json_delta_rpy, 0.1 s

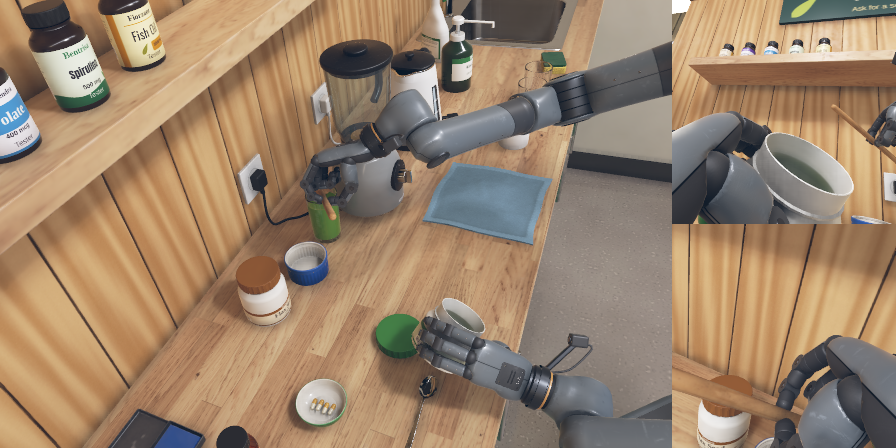R 728 -439 1113, 45 21 -87, 75 -62 23, 0, tips 17 34 107, 25 54 109, 6 45 63, -14 42 56. L 627 -158 1004, 34 -90 -26, -69 -6 -72, 86, tips 17 11 122, 28 -92 126, 6 -93 126, -17 -91 121. Camera 905 314 1721, -19 -74 -65, -93 34 -11

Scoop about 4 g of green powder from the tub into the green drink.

{"right": {"position": {"x": 6.1, "y": -4.4, "z": 4.6}, "rotation": {"roll": 1.3, "pitch": -2.8, "yaw": -3.4}}, "left": {"grip": 0.75}}
